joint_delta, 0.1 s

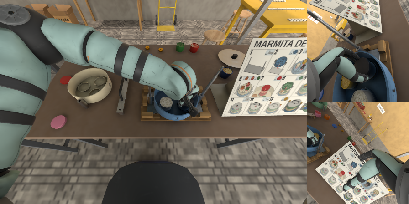R joints 70 140 -34 111 155 -78 23, 400 -411 337, -1 0 -100, 99 17 -1, 81, tips 13 -10 103, 18 89 104, 3 90 105. L joints 118 29 -90 108 79 -63 87, 442 -139 75, 1 -1 -100, -64 77 -1, 53, tips 13 -7 105, 18 -72 105, 3 -73 105. Torso joints 129. Base. Head 0 43. Camera 220 -2 437, 51 0 -86, 0 -100 0

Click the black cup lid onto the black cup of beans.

Rt500500500i500500500m500500500 L493496496501484498508485t501487500i500509500m500504500 B500500500
